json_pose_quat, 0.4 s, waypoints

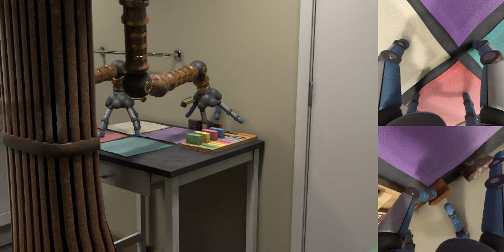R 717 -67 885, 50 6 -87, 86 11 50, 34, tips 0 -27 179, 143 0 160, 0 26 179, -144 0 159. L 428 253 843, 0 0 -100, 0 -100 0, 195, tips 0 110 179, 110 0 179, 0 -110 179, -110 0 179. Base. Camera -1085 -1470 1327, 74 64 -20, 65 -76 0
{"right": {"position": [0.717, -0.067, 0.885], "rotation": [0.172, 0.639, 0.725, 0.193], "gripper": 0.034, "thumb": [0.000, -0.027, 0.179], "index": [0.143, 0.000, 0.160], "middle": [0.000, 0.026, 0.179], "ring": [-0.144, 0.000, 0.159]}, "left": {"position": [0.428, 0.253, 0.843], "rotation": [0.001, 1.000, 0.000, -0.001], "gripper": 0.195, "thumb": [0.000, 0.110, 0.179], "index": [0.110, 0.000, 0.179], "middle": [0.000, -0.110, 0.179], "ring": [-0.110, 0.000, 0.179]}, "base": [0.000, 0.000, 0.000]}

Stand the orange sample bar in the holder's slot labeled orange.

{"right": {"position": [0.718, -0.067, 0.862], "rotation": [0.171, 0.639, 0.725, 0.192], "gripper": 0.037, "index": [0.147, 0.000, 0.157], "middle": [0.000, 0.030, 0.179], "ring": [-0.146, 0.000, 0.157]}}
